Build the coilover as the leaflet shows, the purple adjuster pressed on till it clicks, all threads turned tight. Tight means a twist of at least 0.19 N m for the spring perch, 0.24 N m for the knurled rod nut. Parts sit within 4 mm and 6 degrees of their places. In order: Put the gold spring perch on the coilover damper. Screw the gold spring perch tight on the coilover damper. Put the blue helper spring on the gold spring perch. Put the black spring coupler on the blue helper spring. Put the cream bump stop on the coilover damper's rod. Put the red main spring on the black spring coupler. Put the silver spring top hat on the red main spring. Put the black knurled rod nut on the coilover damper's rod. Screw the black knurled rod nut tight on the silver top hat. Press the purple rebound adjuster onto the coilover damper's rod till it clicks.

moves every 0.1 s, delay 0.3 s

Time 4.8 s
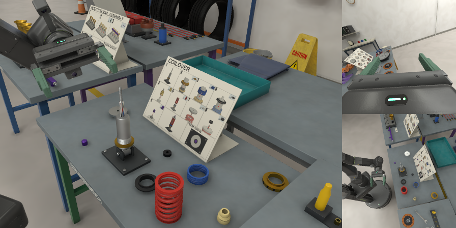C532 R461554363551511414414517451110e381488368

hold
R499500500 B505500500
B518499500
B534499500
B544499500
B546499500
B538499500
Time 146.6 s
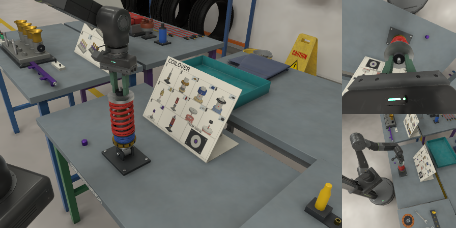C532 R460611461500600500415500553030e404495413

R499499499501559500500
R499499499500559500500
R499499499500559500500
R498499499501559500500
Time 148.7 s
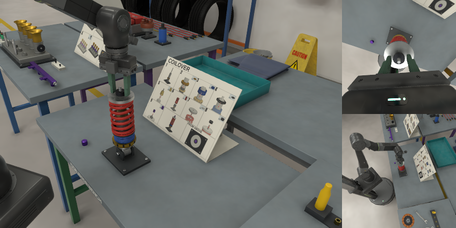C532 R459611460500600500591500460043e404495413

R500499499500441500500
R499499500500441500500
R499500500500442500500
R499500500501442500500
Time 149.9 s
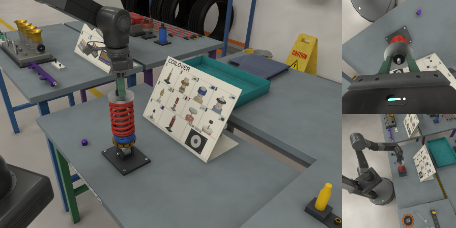C532 R460611460500600500461500592043e404495413

R499499500500442499500
R499500500500441499500
R498500499500441500500
R499499499500441500500
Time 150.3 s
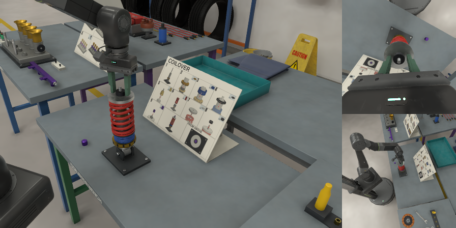C532 R460611461500600500404500527043e404495413

R499499499500441500500
R499499499500441500500
R499499499500442500500
R499499499500442500500
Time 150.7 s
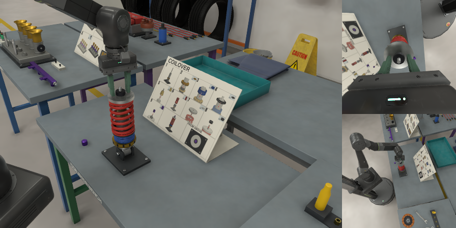C532 R459611461500600500413500451043e404495413

R499500499500441500500
R499500499500441500500
R500499498501445500500
R500499499501466500500
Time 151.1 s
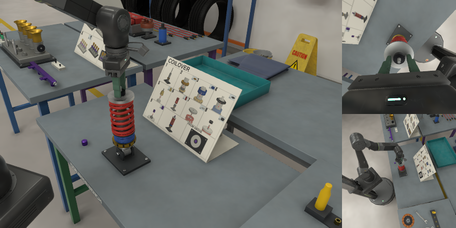C532 R459611461500600500495500400043e404495413

hold
hold
R499499499500500500500
hold
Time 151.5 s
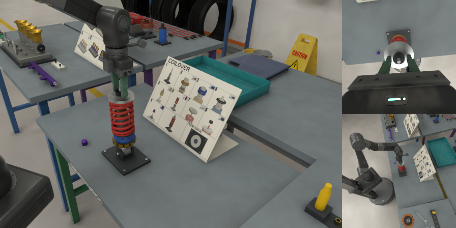C532 R459611460500600500564500423043e404495413

R499500499500500499472
hold
R499499500500500500500
hold
hold
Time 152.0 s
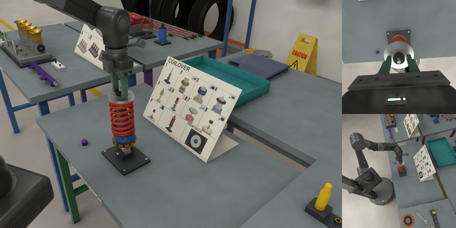C532 R459611460500600500565500424043e404495413

hold
R500499500500504500500
R499499500500525500500
R499499500500547500500
R499499500500557500500
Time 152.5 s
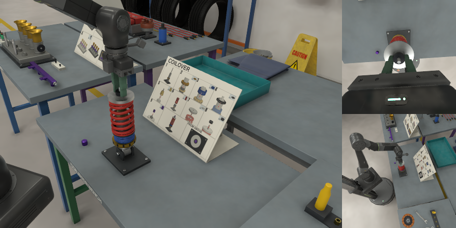C532 R459611460500600500565500424031e404495413

R500499500500559500500
R500499500500559500500
R500499500500559500500
R500499500500559500500
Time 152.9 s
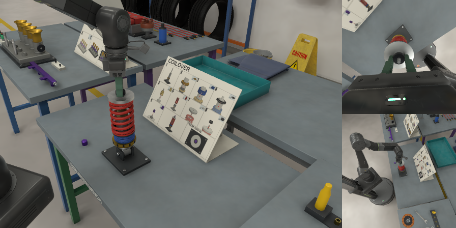C532 R459611460500600500500500400031e404495413

R500499500500559500500
R500499499500559500500
R500499499500559500500
R500499499500559500500
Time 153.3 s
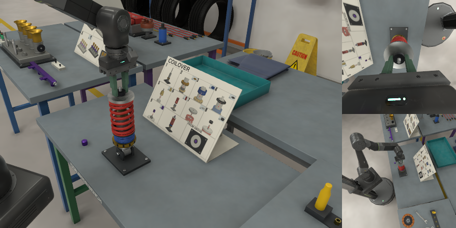C532 R459611461500600500422500438031e404495414

R499499499500558500500
R499499499500558500500
R499499499500559500500
R499499499500559500500
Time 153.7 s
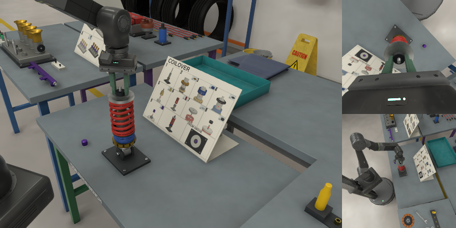C532 R460612461500600500403500522031e404495414

R499499499500559500500
R499499499500559500500
R499499499500559500500
R499499499500559500500
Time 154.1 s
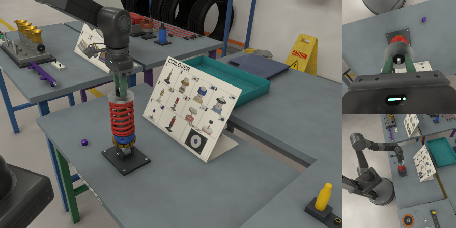C532 R460612461500600500447500585031e404495414

R498499499500559500500
R498499499500559500500
R498499499500559500500
R498499500500559500500
